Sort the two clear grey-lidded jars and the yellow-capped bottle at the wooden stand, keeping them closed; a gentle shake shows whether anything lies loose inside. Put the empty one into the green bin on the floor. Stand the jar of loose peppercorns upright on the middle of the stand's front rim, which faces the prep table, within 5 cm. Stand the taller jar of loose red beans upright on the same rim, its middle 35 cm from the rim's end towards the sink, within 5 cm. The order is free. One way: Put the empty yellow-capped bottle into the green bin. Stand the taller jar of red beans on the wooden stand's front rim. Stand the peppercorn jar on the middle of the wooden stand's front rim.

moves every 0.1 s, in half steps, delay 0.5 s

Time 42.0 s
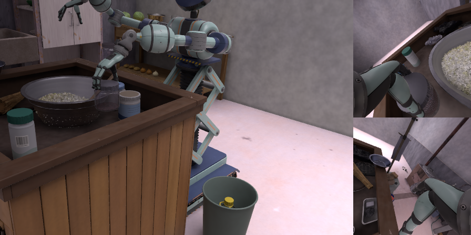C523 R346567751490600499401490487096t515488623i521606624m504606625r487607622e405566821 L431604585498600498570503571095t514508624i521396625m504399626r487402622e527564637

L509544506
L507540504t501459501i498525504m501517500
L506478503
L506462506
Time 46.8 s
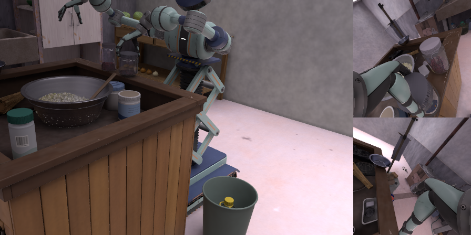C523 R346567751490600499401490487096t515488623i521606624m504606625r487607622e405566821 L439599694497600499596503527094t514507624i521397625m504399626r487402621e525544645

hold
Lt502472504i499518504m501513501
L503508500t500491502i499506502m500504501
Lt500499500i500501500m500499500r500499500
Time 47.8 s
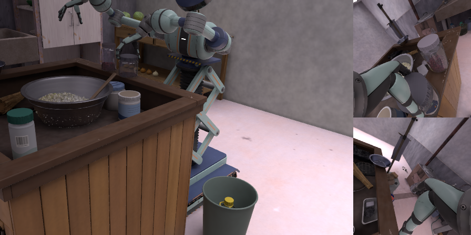C523 R346567751490600499401490487096t515488623i521606624m504606625r487607622e405566820 L439601694496600499596504527096t514510623i521395624m504399626r487402622e525545645

L504442501t501512493i500484490m500488494r500487495
L521430498500496500500t500510494i500489492m500489493r500488493
L541424495500492500500t500505497i500496497e534468497
L561432492500490500500i500501500e548468491
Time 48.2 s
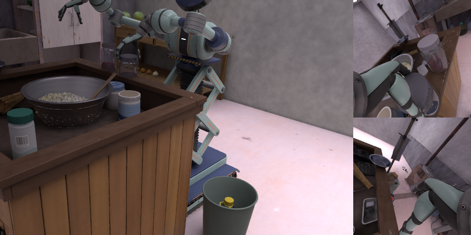C523 R346567751490600499401490487096t515488623i521606624m504606625r487607622e405566820 L439601694497600499596504527096t514512623i521396625m504397626r487399622e525545645

L575444489499488499500t500500499i500502501
L576456488499486499500
L566462489500488500500
L551472494500490500500
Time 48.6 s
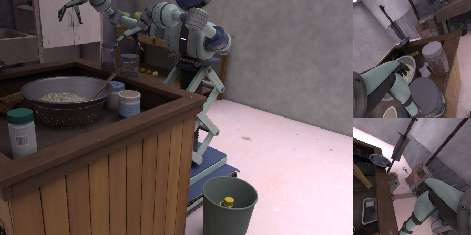C523 R346567751490600499401490487096t515488623i521606624m504606625r487607622e405566820 L442588693497600499596503529096t515525617i521379615m504383619r487382615e530537646

L534480497
L517490500500496497500
hold
L501498501500500500500
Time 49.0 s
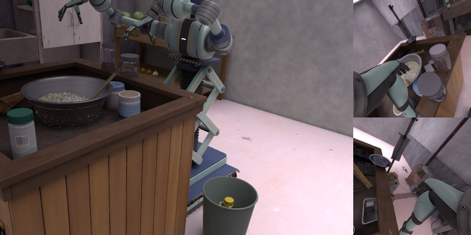C523 R346567751490600499401490487096t515488623i521606624m504606625r487607622e405566820 L457576691497600499593503538096t515526615i521381616m504381617r487380613e543531644

hold
hold
hold
hold
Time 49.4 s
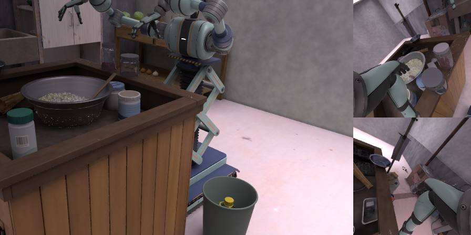C523 R346567751490600499401490487096t515488623i521606624m504606625r487607622e405566820 L463573689497600499591503542096t515526615i521381616m504381617r487380613e546530643

hold
hold
hold
hold
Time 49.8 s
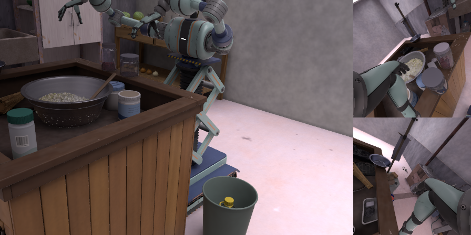C523 R346567751490600499401490487096t515488623i521606624m504606625r487607622e405566820 L462573689497600499591503541096t515526615i521381616m504381617r487380613e546530643

hold
hold
hold
hold
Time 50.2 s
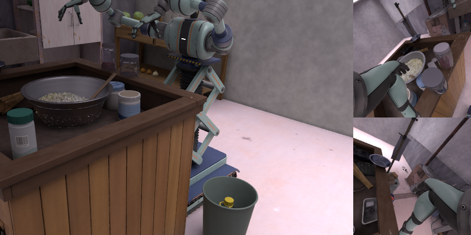C523 R346567751490600499401490487096t515488623i521606624m504606625r487607622e405566820 L462573689497600499591503541096t515526615i521381616m504381617r487380613e546530643

hold
hold
hold
hold
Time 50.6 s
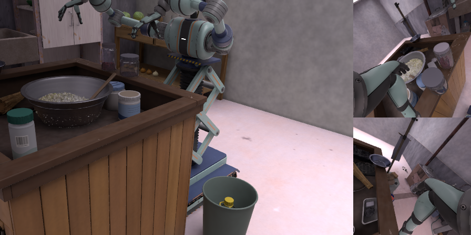C523 R346567751490600499401490487096t515488623i521606624m504606625r487607622e405566820 L462573689497600499591503541096t515526615i521381616m504381617r487380613e546530643

done
